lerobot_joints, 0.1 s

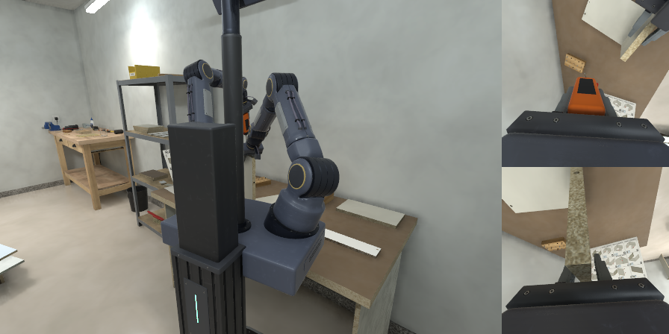R joints -58 59 -15 82 12 15 -16, 475 278 269, 39 52 -76, -80 60 0, 32. L joints -2 21 -8 72 -22 64 75, 575 353 444, 37 11 -92, -91 24 -34, 42. Torso joints 583. Base. Camera -604 -402 597, 82 50 -27, 52 -86 -1
{"right_j1.pos": -57.6, "right_j2.pos": 59.4, "right_j3.pos": -15.1, "right_j4.pos": 81.6, "right_j5.pos": 11.9, "right_j6.pos": 15.1, "right_j7.pos": -15.7, "right_grip.pos": 30, "left_j1.pos": -2.4, "left_j2.pos": 20.5, "left_j3.pos": -7.8, "left_j4.pos": 71.9, "left_j5.pos": -22.5, "left_j6.pos": 63.8, "left_j7.pos": 74.8, "left_grip.pos": 38, "t1.pos": 582.9, "forward.pos": 0.0, "left.pos": 0.0, "turn_left.pos": 0.0}

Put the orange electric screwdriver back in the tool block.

{"right_j1.pos": -57.5, "right_j2.pos": 59.4, "right_j3.pos": -15.0, "right_j4.pos": 81.7, "right_j5.pos": 11.8, "right_j6.pos": 15.2, "right_j7.pos": -15.8, "right_grip.pos": 41, "left_j1.pos": -2.4, "left_j2.pos": 20.5, "left_j3.pos": -7.8, "left_j4.pos": 71.9, "left_j5.pos": -22.5, "left_j6.pos": 63.9, "left_j7.pos": 74.8, "left_grip.pos": 29, "t1.pos": 583.0, "forward.pos": 0.0, "left.pos": -0.1, "turn_left.pos": 0.0}
